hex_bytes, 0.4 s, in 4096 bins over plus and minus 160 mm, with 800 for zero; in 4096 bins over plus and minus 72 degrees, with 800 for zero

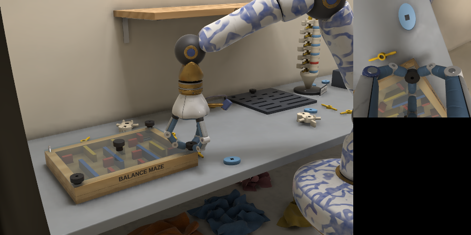R 26 384 898, -1 100 0, -47 -1 -88, 24, tips 0 -20 131, 17 10 131, -17 10 131. Base. Camera 433, -1 32 95, 100 3 0

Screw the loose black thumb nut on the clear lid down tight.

7FC801800803806DC0F05800800800800800800800800800800800800
